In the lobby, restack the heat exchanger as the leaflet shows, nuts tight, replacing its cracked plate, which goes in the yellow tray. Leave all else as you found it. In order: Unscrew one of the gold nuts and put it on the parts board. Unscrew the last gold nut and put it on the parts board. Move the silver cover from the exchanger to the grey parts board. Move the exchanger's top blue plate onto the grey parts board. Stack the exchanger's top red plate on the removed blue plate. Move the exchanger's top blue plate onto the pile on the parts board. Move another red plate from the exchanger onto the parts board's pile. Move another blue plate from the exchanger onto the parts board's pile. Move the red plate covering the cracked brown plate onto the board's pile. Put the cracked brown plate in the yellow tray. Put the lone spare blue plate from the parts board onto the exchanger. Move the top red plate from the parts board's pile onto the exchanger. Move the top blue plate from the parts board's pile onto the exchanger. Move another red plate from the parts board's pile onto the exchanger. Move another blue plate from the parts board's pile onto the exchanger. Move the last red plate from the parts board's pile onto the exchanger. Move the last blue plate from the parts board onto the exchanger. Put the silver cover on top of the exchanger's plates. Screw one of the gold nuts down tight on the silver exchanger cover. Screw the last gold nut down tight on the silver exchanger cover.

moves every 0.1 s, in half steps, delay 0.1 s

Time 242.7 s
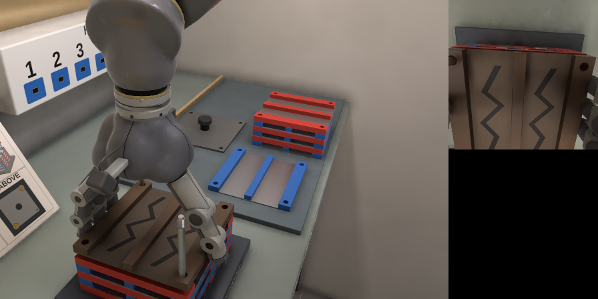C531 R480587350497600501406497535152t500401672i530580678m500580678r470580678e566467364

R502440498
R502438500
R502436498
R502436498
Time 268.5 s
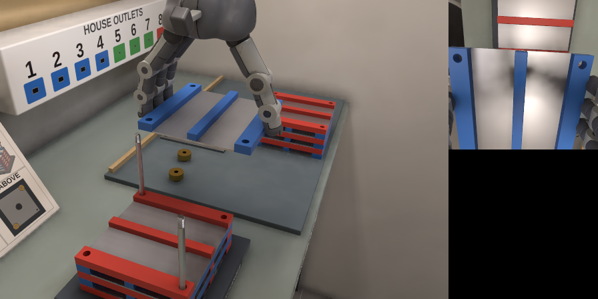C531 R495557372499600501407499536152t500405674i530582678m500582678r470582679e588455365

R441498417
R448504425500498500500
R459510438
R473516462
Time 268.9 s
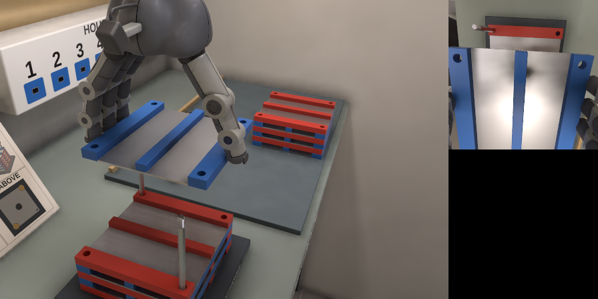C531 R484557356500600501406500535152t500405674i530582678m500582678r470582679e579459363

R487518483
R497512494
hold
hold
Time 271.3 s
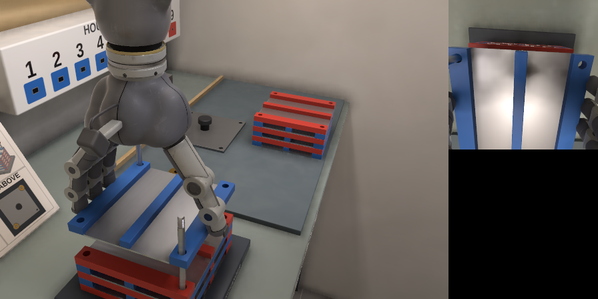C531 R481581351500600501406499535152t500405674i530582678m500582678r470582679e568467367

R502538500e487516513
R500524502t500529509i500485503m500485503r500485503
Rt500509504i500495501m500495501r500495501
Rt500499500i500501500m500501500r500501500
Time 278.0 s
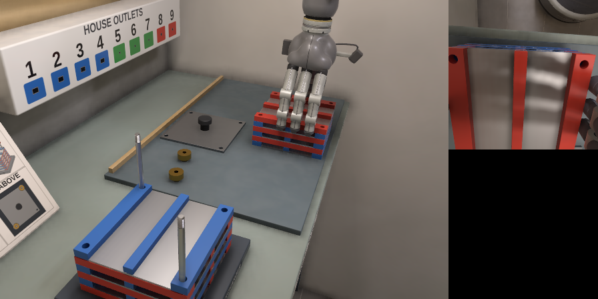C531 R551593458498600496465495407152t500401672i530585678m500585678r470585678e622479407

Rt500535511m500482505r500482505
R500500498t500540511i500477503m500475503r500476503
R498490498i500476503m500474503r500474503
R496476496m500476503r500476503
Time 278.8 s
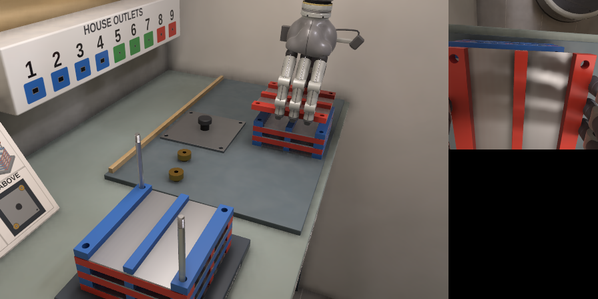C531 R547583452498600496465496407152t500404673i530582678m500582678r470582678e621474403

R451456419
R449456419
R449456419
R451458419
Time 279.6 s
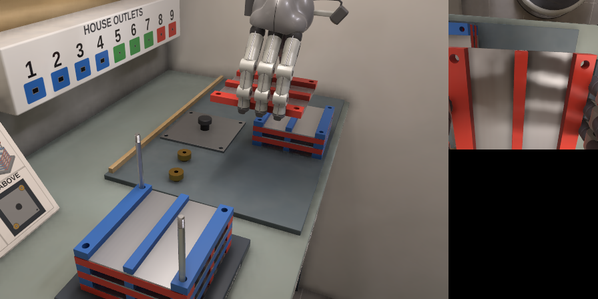C531 R525564416499600497464497407152t500404674i530582678m500582678r470582678e613460386

R447470415
R447476413500498500500
R447484413
R445492413
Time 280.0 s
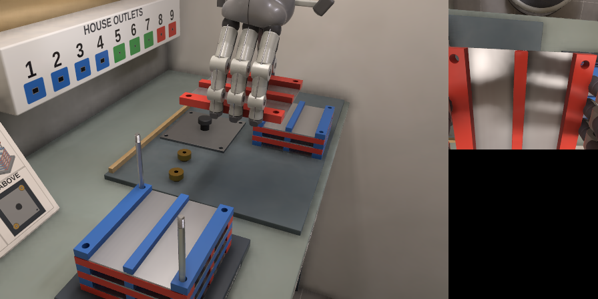C531 R513558394499600497465497406152t500404674i530582678m500582678r470582678e605457378

R445496415e460504495
R445496413e458508496
R445498411e455508492
R445498411500500500500e451510490
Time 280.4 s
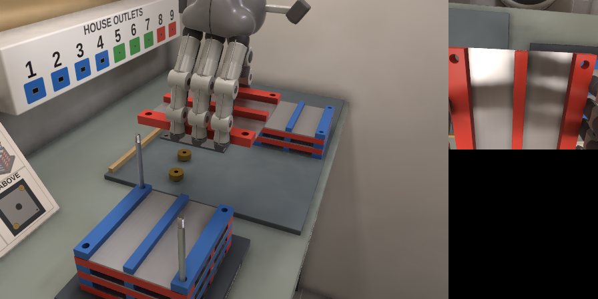C531 R502557377499600497465497406152t500404674i530582678m500582678r470582678e598457377

R445496413e449512488
R447500415e449514488
R454508426e451516490
R463518441e458516494
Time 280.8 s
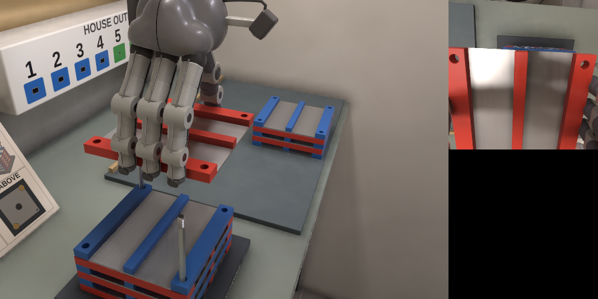C531 R489558356500600498465498406152t500404674i530582678m500582678r470582678e583461373

R479524464e472512500
R493522487e488508503
R500512498e498504504
R500504500
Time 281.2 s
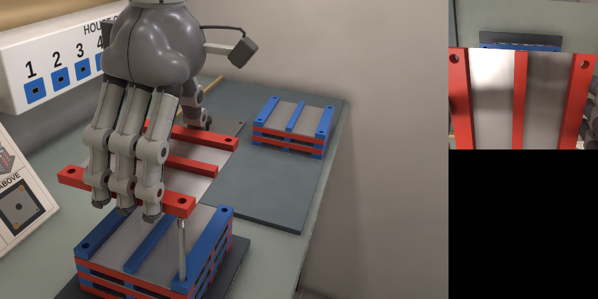C531 R486562351500600497465498406152t500404674i530582678m500582678r470582678e578464374

hold
hold
R500500502
R500502502502500502500
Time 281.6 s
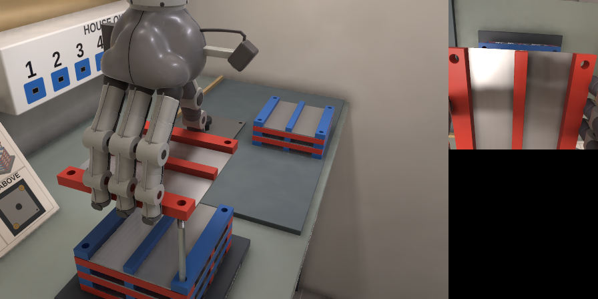C531 R486562351499600497465497406152t500404674i530582678m500582678r470582678e579464374

R500504502
R502506500
R500508500
R500510500
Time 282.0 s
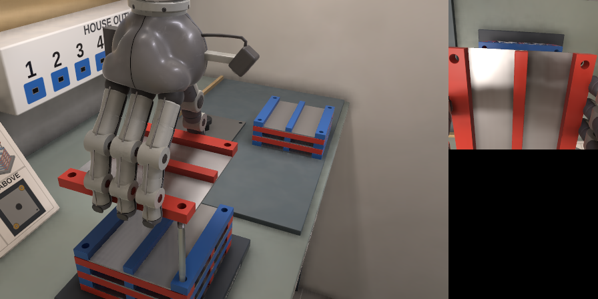C531 R486564351499600498465498406152t500404674i530582678m500582678r470582678e578464374

R500510500
R500508500
R500504500
hold
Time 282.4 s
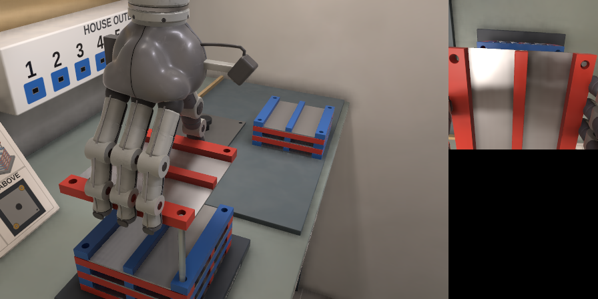C531 R486566351499600498465498406152t500404674i530582678m500582678r470582678e578464374

hold
R500508500
R500520500
R500536500t500542512m500479504r500479504
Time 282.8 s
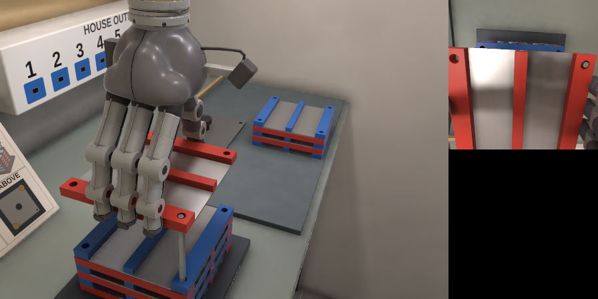C531 R486568351499600498465498406152t500404674i530582678m500582678r470582678e577465375

R502548500
R500556500
R500556502
R502552500
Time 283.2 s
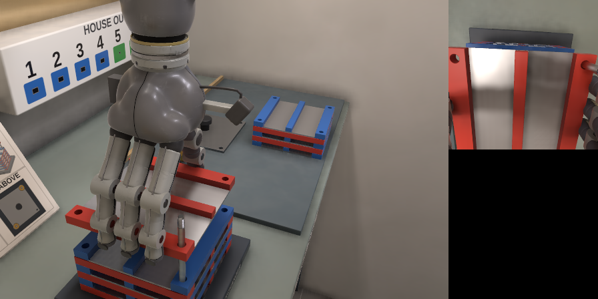C531 R486579351499600498465498406152t500404674i530583678m500582678r470582678e574468376

R502544500
R500532500
R500520500t500531510i500484503m500484503r500484503e493514511
R500508500500500500500t500510504i500495501m500495501r500495501e497508508
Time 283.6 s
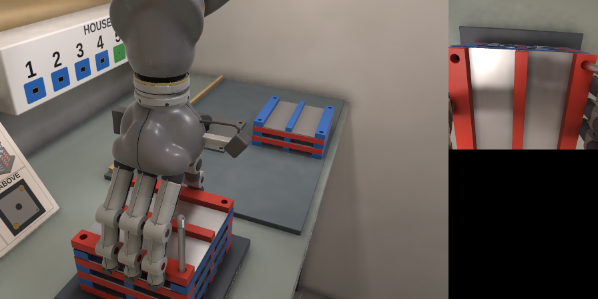C531 R486588351499600498465498406152t500404674i530583678m500583678r470583678e570472379

R502500500t500499500i500501500m500501500r500501500
Rt500498499i500502501m500502501r500502501
Rt500497499i500503501m500503501r500503501
Rt500497498i500503501m500503501r500503501
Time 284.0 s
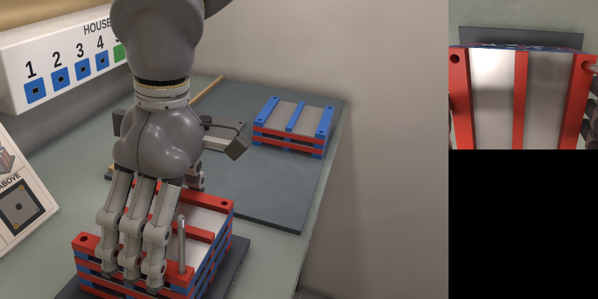C531 R486588351499600498465498406152t500401673i530586678m500586678r470586678e570472379

Rt500490493i500513495m500513495r500513495
Rt500495496i500512495
Rt500499499
Rt500503502
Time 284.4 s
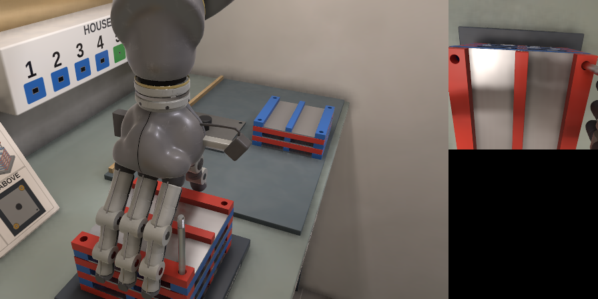C531 R486588351499600498465498406152t500395669i530598674m500598674r470598674e570472379

Rr500501499
hold
Rt500502501
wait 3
R500488500
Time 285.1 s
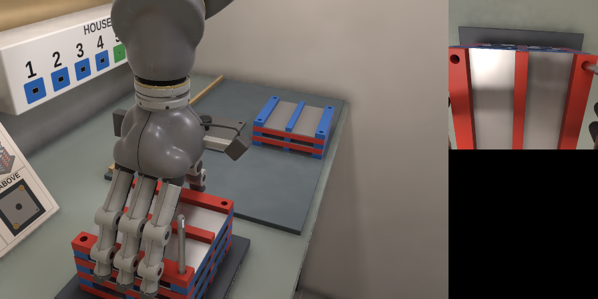C531 R486588351499600498465498406152t500399671i530599673m500599673r470599673e570472379

R500474500
R500454500
R500436502
R500422500
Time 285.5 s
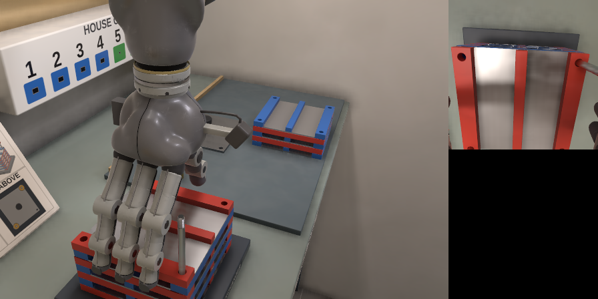C531 R486582351499600498465498406152t500399671i530599673m500599673r470599673e572470378

R500418500
R505418510500504500500
R514422525500510498500e537474491
R530446551498522498500
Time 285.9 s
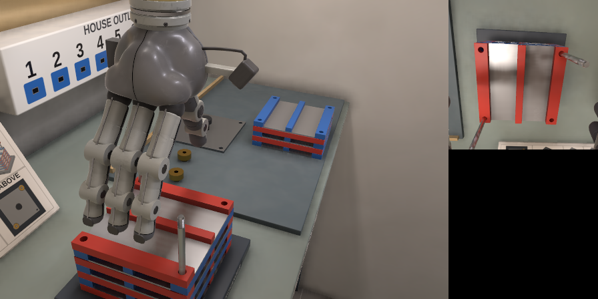C531 R487565352498600498464498407152t500399671i530599673m500599673r470599673e579463373

R542474574498532500500
R549494587500536500500
R551500589500538498500
R551502589500538498500
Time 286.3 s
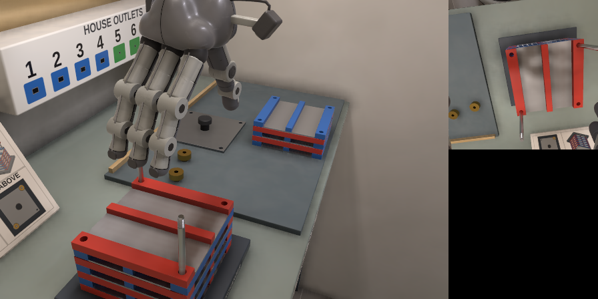C531 R496557369498600498442497419152t500399671i530599673m500599673r470599673e593457373

R553502589500538500500
R551502589500538500500
R551504589500538498500e531498509
R549508589500538500500
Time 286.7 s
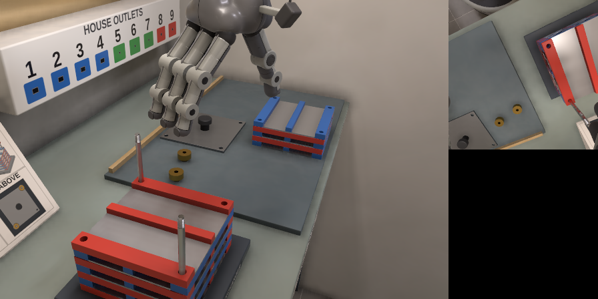C531 R507557389497600498420497440152t500399671i530599673m500599673r470599673e601455373

R551514589500538500500
R551520587500536500500
R549526585500536500500
R549530585500536500500
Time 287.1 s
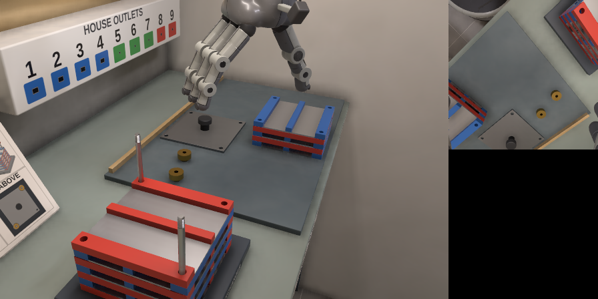C531 R517560407496600498408496462152t500399671i530599673m500599673r470599673e605455375

R549534583500536500500
R547536582502534500500
R547536582502534500500e513518533
R547534582502536500500e513520535
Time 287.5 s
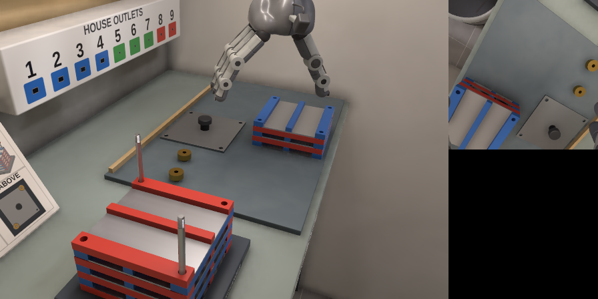C531 R527568426496600499401496489152t500399671i530599673m500599673r470599673e608458381

R549534583502536500500e509522535
R547536580500534500500
R545536580500534500500
R540536570502530500500
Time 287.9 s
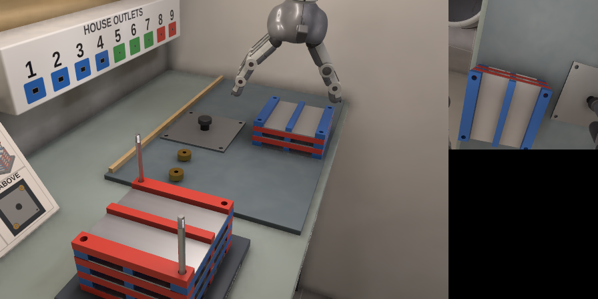C531 R539577446496600500402496520152t500399671i530599673m500599673r470599673e610464391

R532534553502524500500
R519530532502514500500
R509524515502506500500
R502512504
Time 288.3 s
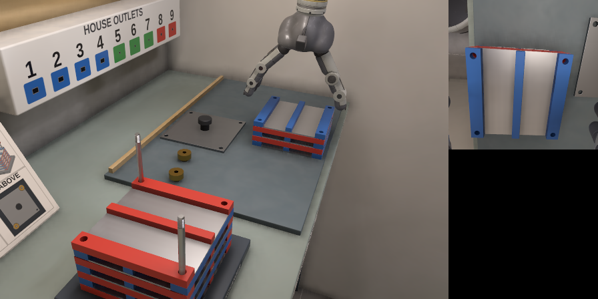C531 R545583456496600501406496534152t500399671i530599673m500599673r470599673e611468396

hold
hold
R500500500
hold
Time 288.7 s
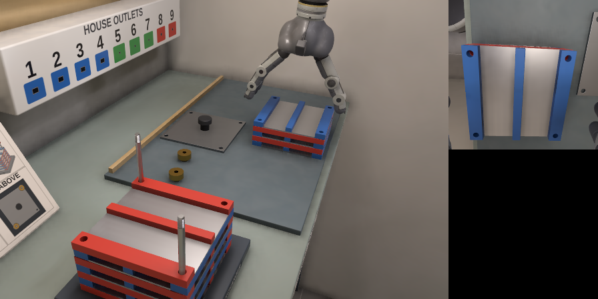C531 R545585457496600501406496535152t500399671i530599673m500599673r470599673e611468396

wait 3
R500510500
R500524500
R500538500
R500546500t500505503i500496502m500495503r500497502
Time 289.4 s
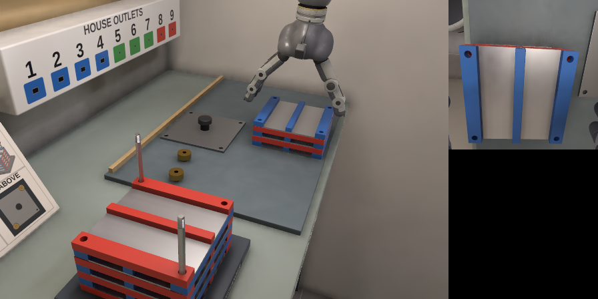C531 R545588457496600501406496535152t500399671i530599673m500599673r470599673e610469397

R500540498t500512505i500488505m500487505r500489505
R500526498t500512505
R500512498t500505502m500489503r500490504
R500504500t500492497i500490502m500498501r500490502
